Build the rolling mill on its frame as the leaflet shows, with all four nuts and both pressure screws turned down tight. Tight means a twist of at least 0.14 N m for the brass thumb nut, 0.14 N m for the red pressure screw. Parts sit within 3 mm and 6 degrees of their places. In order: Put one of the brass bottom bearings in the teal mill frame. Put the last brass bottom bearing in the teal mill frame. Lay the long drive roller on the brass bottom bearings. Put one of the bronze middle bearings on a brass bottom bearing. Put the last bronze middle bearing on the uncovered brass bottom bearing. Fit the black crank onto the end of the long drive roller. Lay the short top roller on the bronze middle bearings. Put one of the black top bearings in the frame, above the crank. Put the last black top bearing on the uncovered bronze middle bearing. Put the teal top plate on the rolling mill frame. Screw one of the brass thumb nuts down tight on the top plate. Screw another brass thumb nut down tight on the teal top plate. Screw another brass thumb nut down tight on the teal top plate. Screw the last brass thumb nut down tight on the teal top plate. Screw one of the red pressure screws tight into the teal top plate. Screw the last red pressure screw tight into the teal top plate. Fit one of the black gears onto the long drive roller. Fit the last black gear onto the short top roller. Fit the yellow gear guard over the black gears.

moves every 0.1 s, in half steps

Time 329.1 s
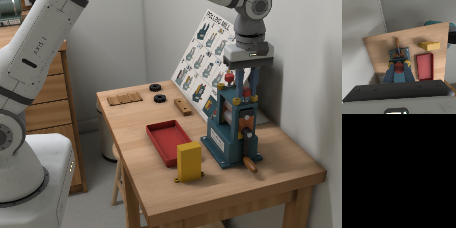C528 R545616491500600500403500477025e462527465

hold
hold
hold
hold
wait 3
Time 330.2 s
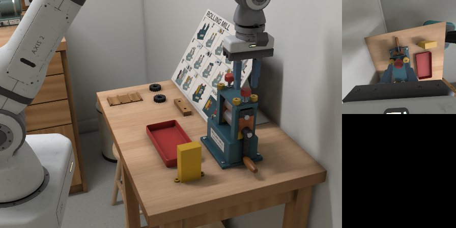C528 R544609492501600500403501477035e460525465

R471458541498494496500
R457474563498490493509
R446492582497484490500
R443504590495476486504
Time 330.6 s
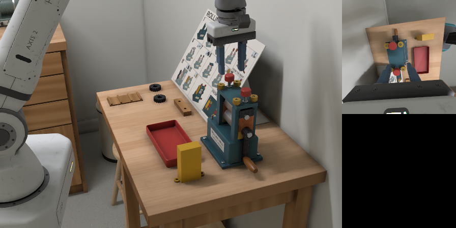C528 R537605503505600499404505471044e452521468

R442516591493470482500
R445522591492468478505
R447530591492468478500
R449532589490468480505
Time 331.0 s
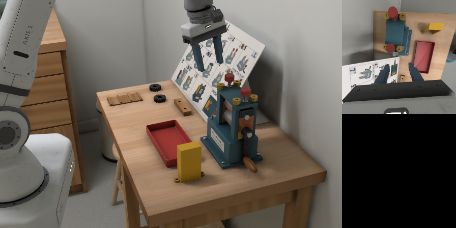C528 R524610524522598495416516448057e444519474

R450536588488466480500
R450540588486466479503
R450542588485468481500
R451544586485470481500
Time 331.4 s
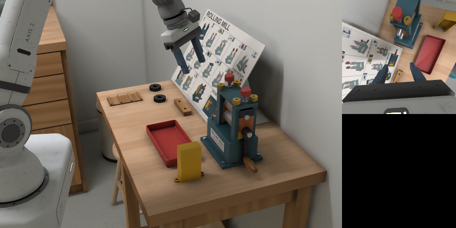C528 R514618542537593492433520429061e439521483

R454548586482470481500
R452550584482470481500
R453554583481470482500
R455554581479470481500
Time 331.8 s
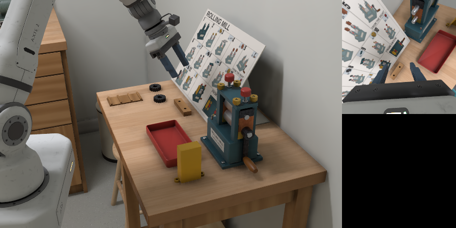C528 R504628559551586489452517414061e436526497

R457558581478470480500
R459560579476472482500
R458564577478474483500
R459566572479478484500
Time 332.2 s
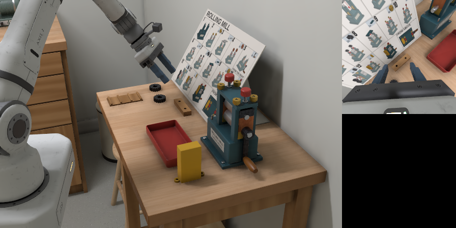C528 R496641575563576487471508405061e432538513

R462568569484482488500
R465568561488488493500
R476564544494492495500
R482558529497496498500
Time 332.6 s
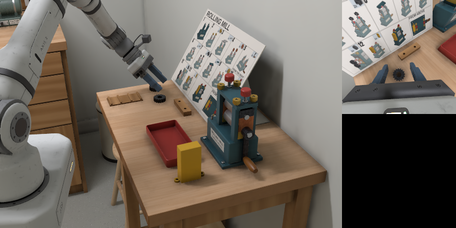C528 R490654586569571486478501402061e429551526

R492544514
R496530505
R500514500
hold
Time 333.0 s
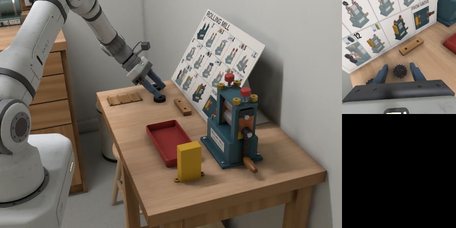C528 R489660587569571486479501402061e429557529

R500500500
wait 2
R498512499
R500526497
R500532497
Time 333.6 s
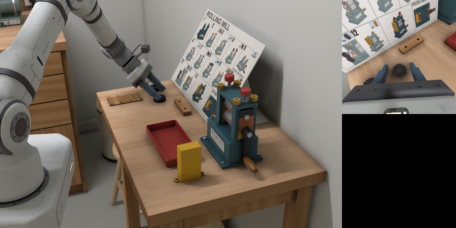C528 R489662587569571486479501402061e429558530

R500528500
R500516500
hold
hold
R498500499500500500460
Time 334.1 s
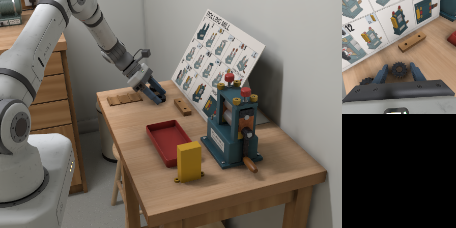C528 R489666587569571486479501402061e430560531

R500500500500500500460
R500498500500500500460
R500498500500500500460
R500500500500500500460
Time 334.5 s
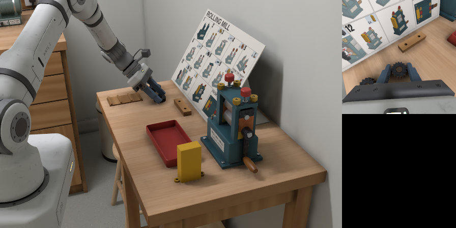C528 R489666587569571486479501402041e430560531

R500500500500500500460
hold
hold
R500486500
R501468498499498502500
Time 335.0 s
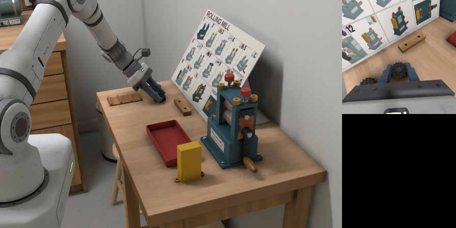C528 R489664587569572486479501402040e430560531

R508450486492494504500
R517444468482488507500
R529450446462476516500
R538460431444462527500
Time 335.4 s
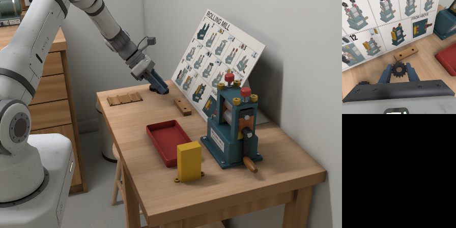C528 R492655581566573483488487401040e431552526

R544472423432452536500
R546480424428448540500
R545484429430446544500
R547484430433444547500
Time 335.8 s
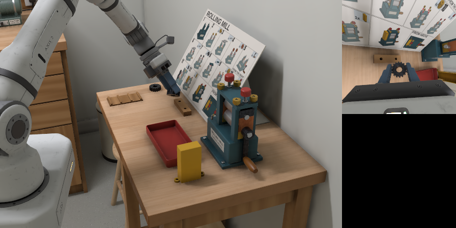C528 R502651565553578465536443426040e439548520

R548486431435444551500
R551486434438444553500
R555488439440444557500
R558484439443444560500
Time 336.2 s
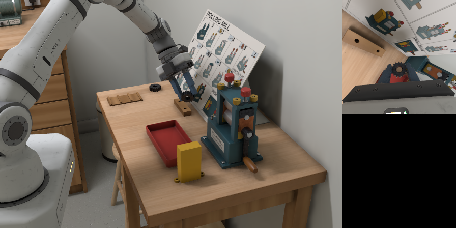C528 R513648551540577450579444476040e448550516

R558484439447446562500
R558482441451448563500
R561480441455452561500
R561480438461458556500
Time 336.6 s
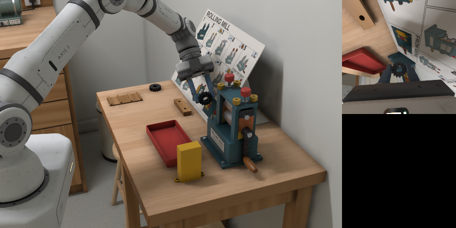C528 R524645541528573438596477516040e458556514

R551484438474470540500
R537488443486484522500
R522492456494492508500
R512496469
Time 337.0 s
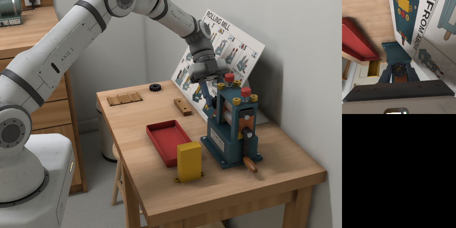C528 R532642529523570432595499532040e464556510

R505498484500500500500
hold
hold
R499500502
hold
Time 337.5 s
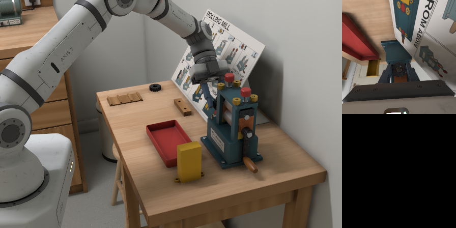C528 R533642527523570432595499532040e464555509

R500500497
R502500494
R503500490
R503498490
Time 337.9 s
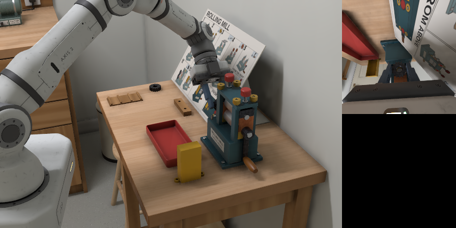C528 R533643526523570432595499532040e464555508

R503498490
R503498490
R503500490
R503498490
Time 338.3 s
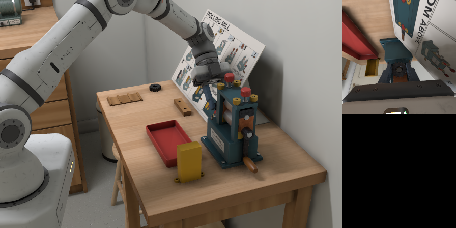C528 R534642524523570432595499532040e464554507

R504498488
R504498488
R504500488
R503498490
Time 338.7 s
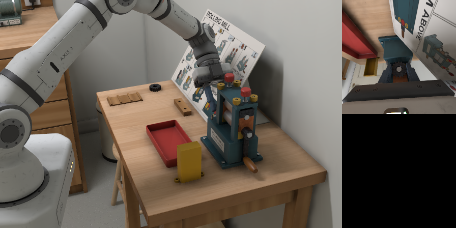C528 R535642522523570432595499532040e465553506

R501498488
R503498490
R502500491
hold
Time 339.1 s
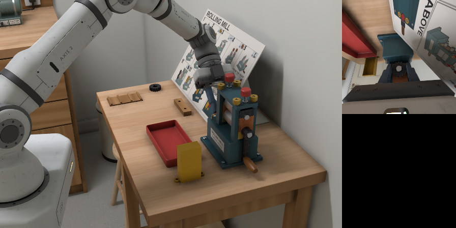C528 R535642520523570432595499532040e465553505

hold
hold
R500500500500500500510
R500500500500500500509
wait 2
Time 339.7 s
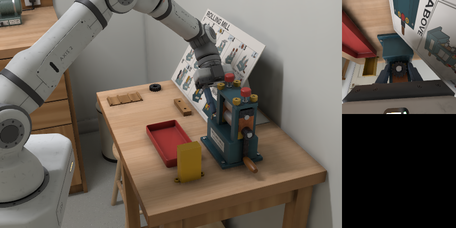C528 R535643520523570432595499532049e465553505

hold
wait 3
R496488512
R490476525
R483464545502500501500
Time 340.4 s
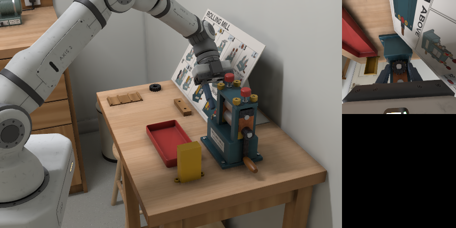C528 R535640522523570432595499531049e464552506

R475464562505500504503
R464480586516498515500
R450502603528494526506
R441520611540490536500
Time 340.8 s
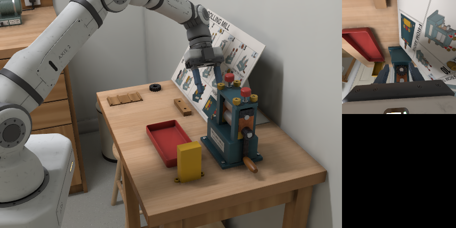C528 R526637541515580443594507535055e461553510

R435528614548488542503
R432530614556486546500
R429528614558486545500
R429524614561486542500
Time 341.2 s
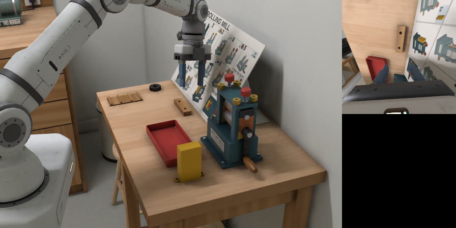C528 R512643564492597476585519549058e460554511

R429522614561484539500
R427520613562484538500
R426520615565486537503
R427518613567486534500
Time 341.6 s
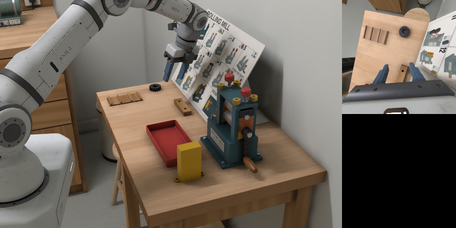C528 R497647587467593515574516566059e461556512

R428520609565488530500
R430524603558490527500
R438530593547492521500
R454538573533496513500
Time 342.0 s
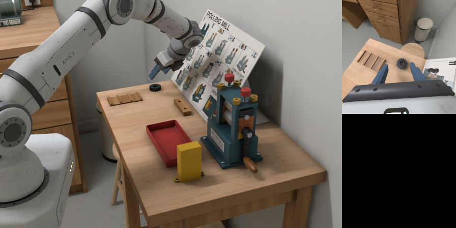C528 R483652607450575543567502575061e461563517

R468546548518500506500
R484542523508500503500
R494534508
hold
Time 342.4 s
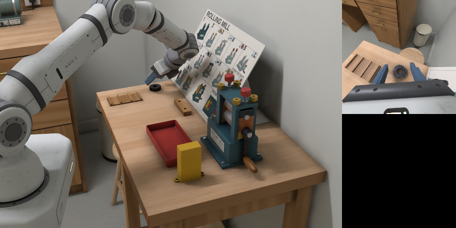C528 R480660611448572546566500575061e462571521

R501506498
hold
hold
hold
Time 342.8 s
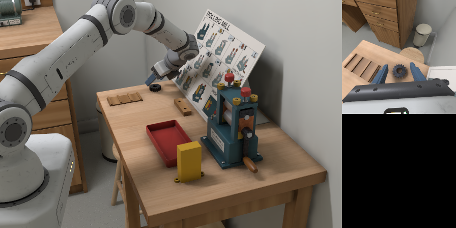C528 R481660611448572546566500575061e462571521

R498514499
R498526499
R500532500
R499526502
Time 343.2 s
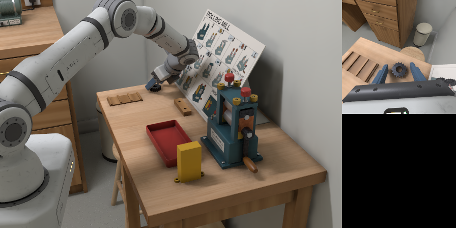C528 R481665611448572546566500575061e462573521

R500516500
hold
hold
R498498499500500500460
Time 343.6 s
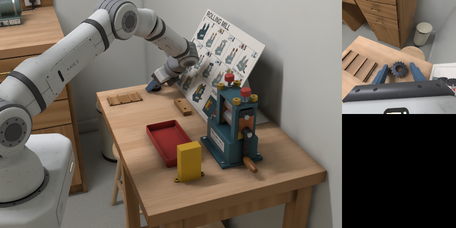C528 R481666611448572546566500575061e463575522

R498498499500500500460
R500500500500500500460
R500500500500500500460
R500500500500500500460
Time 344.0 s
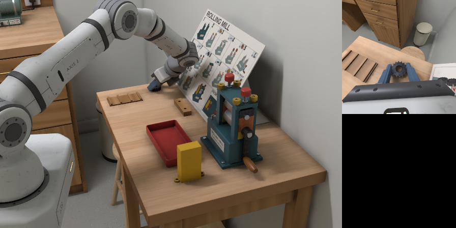C528 R480666611448572546566499575040e463575522

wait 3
R500486500
R501468498
R511450486497500498500
R522444469490502497500
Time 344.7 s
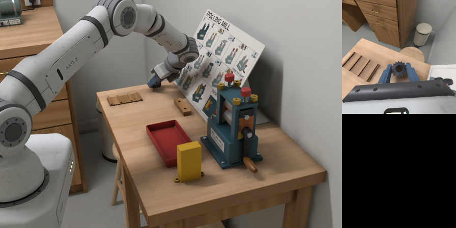C528 R481661610449573546567500575040e462571520

R540448442476502492500
R554454420460504487500
R565462406448504480500
R570470400440506476500
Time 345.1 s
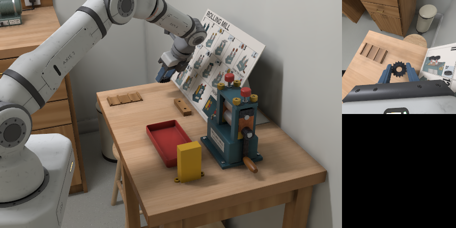C528 R491651596457586528569511571040e462562515

R570474397435508473500
R571474396434510471500
R571472393433510469500
R571474393435508467500
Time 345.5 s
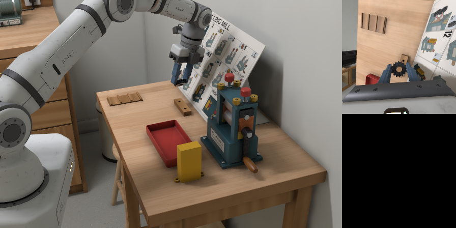C528 R506646575476596490578526558040e463561514

R569470394436508465500
R568466393437508464500
R568460393439508461500
R564458395441506462500
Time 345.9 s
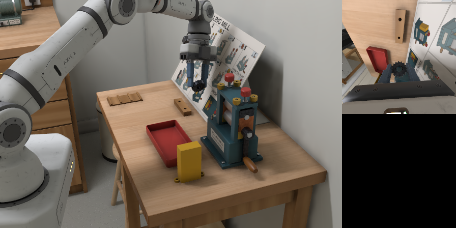C528 R520640553497587451588526541040e463563515

R556458399450504466500
R548464406461504475500
R538472415477502484500
R528484431487500490500
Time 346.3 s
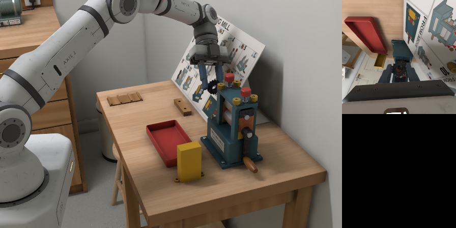C528 R530633534509570429593519532040e465560512

R517492452495500496500
R509496469
R505498484
R502500494
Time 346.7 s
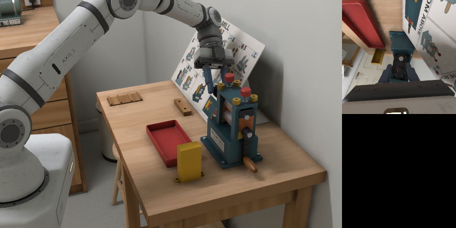C528 R532632527511569428593518531040e466557508

hold
hold
R501500498498500499500
R502500494
R503500490
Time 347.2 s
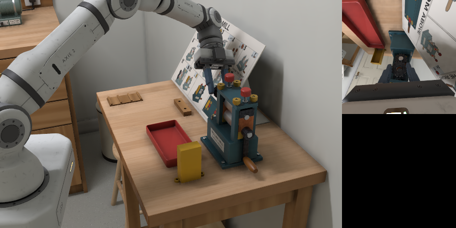C528 R533632527511568428593518531040e466557508

R504498488
R504498488
R503498490
R503500490
